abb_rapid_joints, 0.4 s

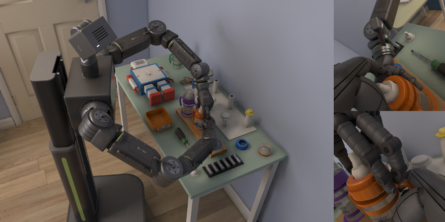R joints 57 27 -78 76 132 -32 -4, 524 64 73, -46 78 -42, 86 51 0, 51, tips 12 8 104, 18 71 105, 4 71 105, -11 71 102, -23 67 92. L joints 102 36 -114 94 119 -41 -36, 525 66 131, 0 3 -100, -20 98 3, 73, tips 13 4 104, 20 -82 106, 6 -82 105, -8 -34 55, -17 -32 49. Torso joints 646. Base. Camera 241 -1026 1147, 8 74 -67, 99 -10 0
T_ROB_R: MoveAbsJ [57.2,26.7,-78.2,75.7,132.3,-32.3,-4.3], vmax, fine, tool0;
T_ROB_R: g_MoveTo 50.6;
T_ROB_R: Set_thumb [11.5,7.9,104.3];
T_ROB_R: Set_index [18.0,71.1,105.3];
T_ROB_R: Set_middle [3.9,71.2,104.8];
T_ROB_R: Set_ring [-11.4,70.6,102.0];
T_ROB_R: Set_little [-23.4,67.1,91.6];
T_ROB_L: MoveAbsJ [101.6,36.0,-114.3,94.1,119.1,-40.8,-35.9], vmax, fine, tool0;
T_ROB_L: g_MoveTo 73.3;
T_ROB_L: Set_thumb [12.8,3.7,104.4];
T_ROB_L: Set_index [19.7,-82.2,105.6];
T_ROB_L: Set_middle [5.5,-82.2,105.1];
T_ROB_L: Set_ring [-8.0,-33.5,54.7];
T_ROB_L: Set_little [-17.4,-32.0,48.9];
Set_torso [645.7];
Set_base [0.0,0.0,0.0];

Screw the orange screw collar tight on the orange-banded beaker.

T_ROB_R: MoveAbsJ [57.2,26.6,-78.3,75.6,132.3,-32.3,-4.2], vmax, fine, tool0;
T_ROB_R: g_MoveTo 36.1;
T_ROB_R: Set_thumb [11.9,35.8,98.6];
T_ROB_R: Set_index [16.8,55.3,103.6];
T_ROB_R: Set_middle [4.2,63.1,103.2];
T_ROB_R: Set_ring [-10.7,65.9,102.1];
T_ROB_R: Set_little [-23.4,67.0,91.7];
T_ROB_L: MoveAbsJ [116.8,31.0,-132.8,108.9,72.7,-27.5,50.0], vmax, fine, tool0;
T_ROB_L: Set_thumb [12.8,3.6,104.5];
T_ROB_L: Set_index [19.6,-82.1,105.6];
T_ROB_L: Set_middle [5.5,-82.4,105.1];
T_ROB_L: Set_ring [-8.0,-33.6,55.1];
T_ROB_L: Set_little [-17.4,-33.0,49.9];
